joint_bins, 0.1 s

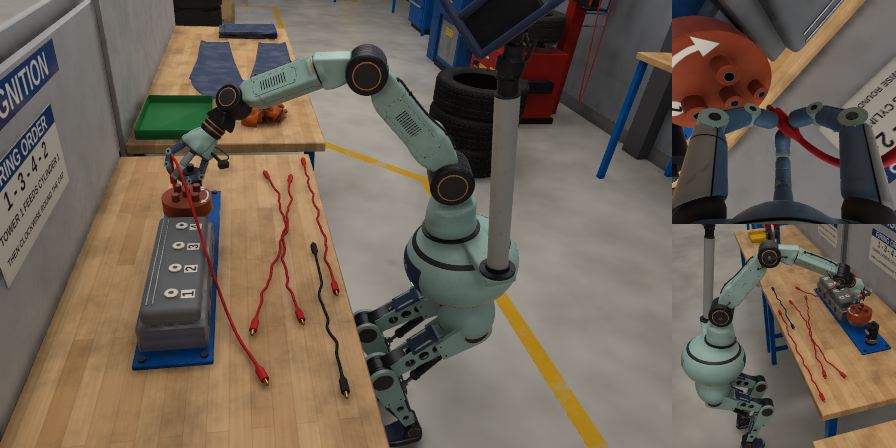R joints 13 26 78 46 34 -64, 698 -59 190, 65 24 -72, 68 24 70, 16, tips 0 -16 131, 14 6 131, -15 7 132. Torso joints 158. Base. Camera 514 1176 834, -17 -82 -54, -98 16 6

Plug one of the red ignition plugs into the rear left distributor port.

129 129 128 131 131 128 1 128 128 128 128 128 128 128 128 128 128 128 128 128
